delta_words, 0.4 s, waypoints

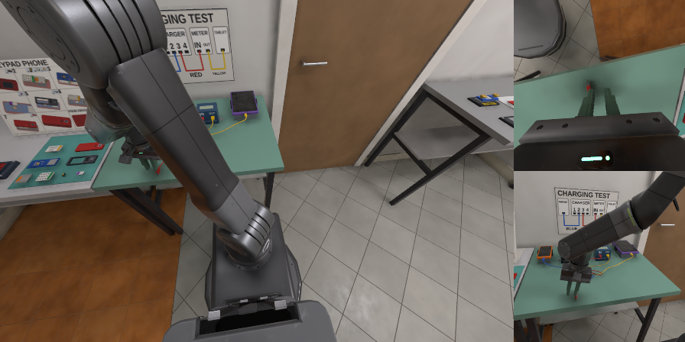R -409 524 412, -20 98 0, -98 -20 -3, 18. Base. Camera 1395, 0 80 60, 100 0 0

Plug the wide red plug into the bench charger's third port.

R right 14 down 10 tipaway 1 tipright 15 open 1 B500500500
